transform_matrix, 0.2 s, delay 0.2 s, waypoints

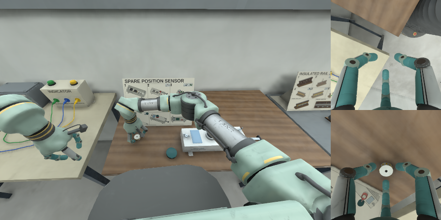R 461 128 28, 0 0 -100, -10 100 0, 51, tips 0 -34 146, 29 17 146, -28 16 147. L 322 341 159, 0 0 -100, -61 -79 0, 45, tips 0 31 147, 26 -15 147, -26 -16 146. Base. Head -6 46. Camera 106 -5 597, 69 -7 -72, -10 -100 0
right matrix: -0.995 -0.096 0.002 0.461 -0.096 0.995 -0.002 0.128 -0.002 -0.002 -1.000 0.028; gripper: 0.051; thumb: 0.000 -0.034 0.146; index: 0.029 0.017 0.146; middle: -0.028 0.016 0.147
left matrix: 0.791 -0.612 0.000 0.322 -0.612 -0.791 -0.002 0.341 0.002 0.002 -1.000 0.159; gripper: 0.045; thumb: 0.000 0.031 0.147; index: 0.026 -0.015 0.147; middle: -0.026 -0.016 0.146
base: 0.000 0.000 0.000
head: -0.098 0.799

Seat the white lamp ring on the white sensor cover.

right matrix: -0.996 -0.088 -0.002 0.460 -0.088 0.996 0.001 0.128 0.002 0.001 -1.000 0.016; gripper: 0.042; thumb: 0.000 -0.031 0.146; index: 0.026 0.015 0.146; middle: -0.025 0.014 0.146
left matrix: 0.798 -0.603 -0.004 0.322 -0.603 -0.798 -0.003 0.341 -0.002 0.005 -1.000 0.159; thumb: 0.000 0.032 0.147; middle: -0.025 -0.016 0.146
head: -0.092 0.799
